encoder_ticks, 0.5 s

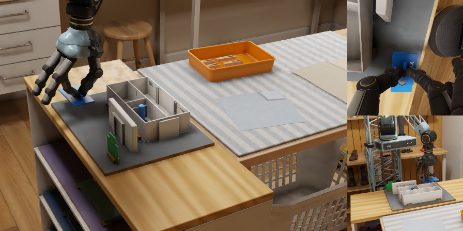R joints 29 47 37 107 -36 45 -143, 670 -8 80, -10 2 -99, -98 15 11, 0, tips 0 -13 175, 30 105 171, 0 9 177, -30 105 171. Torso joints 570. Camera -104 -1151 755, 62 62 -48, 72 -70 2
2378,2581,2466,3270,1635,2557,425,0,0,-13,175,30,105,171,0,9,177,-30,105,171,570

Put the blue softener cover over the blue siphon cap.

2472,2564,2505,3190,1698,2671,323,0,0,12,162,30,99,175,0,-29,153,-30,99,175,570
